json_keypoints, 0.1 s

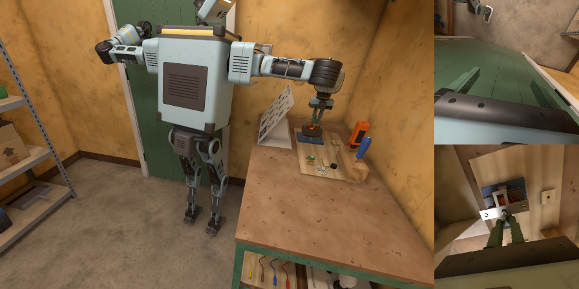R 239 -604 149, 0 1 -100, 20 -98 -1, 17. L 191 515 368, 1 0 -100, -26 96 0, 110. Base. Camera -931 -560 602, 77 37 -52, 45 -90 1
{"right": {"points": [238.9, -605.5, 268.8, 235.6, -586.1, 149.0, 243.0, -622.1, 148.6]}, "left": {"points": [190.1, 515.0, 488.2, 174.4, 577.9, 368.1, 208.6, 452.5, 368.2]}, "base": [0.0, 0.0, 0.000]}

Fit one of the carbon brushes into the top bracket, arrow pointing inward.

{"right": {"points": [239.0, -605.4, 265.5, 237.4, -594.3, 145.6, 241.5, -613.9, 145.4]}, "left": {"points": [190.1, 515.0, 488.1, 174.3, 578.0, 368.1, 208.5, 452.6, 368.2]}, "base": [-0.1, 0.0, 0.000]}
